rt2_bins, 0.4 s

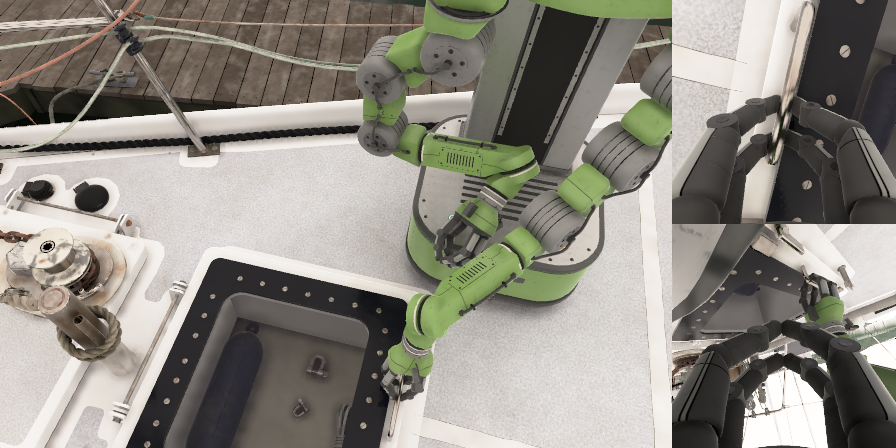R 286 -126 289, 69 -40 -60, 65 71 27, 0, tips 18 -8 146, 18 5 146, -18 6 146, -18 -7 146. L 538 -172 113, 31 -10 -95, 21 -96 17, 1, tips 18 10 148, 18 -8 148, -18 -6 146, -18 5 145. Camera 935 -196 1315, -54 -16 -82, -26 97 -1

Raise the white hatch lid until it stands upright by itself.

0 138 126 127 117 120 132 255 128 128 128 128 128 128 128 128 128 128 128 128 129 114 190 119 121 133 254 128 125 126 128 131 124 128 132 124 128 125 125
